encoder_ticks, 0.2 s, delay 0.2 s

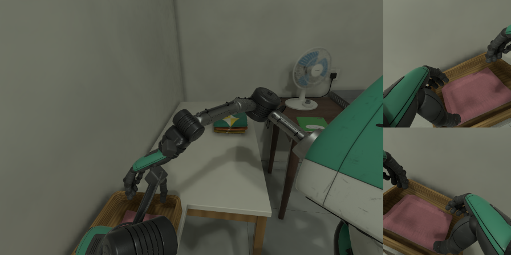R joints 148 42 -103 99 90 -62 65, 638 -69 165, 6 29 -95, 100 1 7, 72, tips 15 3 124, 21 91 126, 4 90 125, -13 92 122, -28 92 108. L joints 103 31 -45 99 58 -94 56, 636 73 168, 7 -29 -95, -100 1 -8, 73, tips 14 -3 124, 21 -91 125, 4 -90 126, -13 -91 122, -27 -89 109. Torso joints 70. Base. Camera 425 248 553, 20 -85 -48, -98 -18 -9
3728,2523,879,3171,3072,1343,2792,72,15,3,124,21,91,126,4,90,125,-13,92,122,-28,92,108,3216,2406,1536,3179,2707,973,2688,73,14,-3,124,21,-91,125,4,-90,126,-13,-91,122,-27,-89,109,70,0,0,2048

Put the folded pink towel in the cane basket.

3756,2566,888,3231,3061,1319,2797,79,15,-1,124,21,95,126,4,95,125,-13,96,122,-28,97,107,3216,2438,1555,3238,2721,947,2693,80,15,2,124,21,-95,125,4,-95,126,-13,-95,122,-28,-96,107,70,0,0,2048
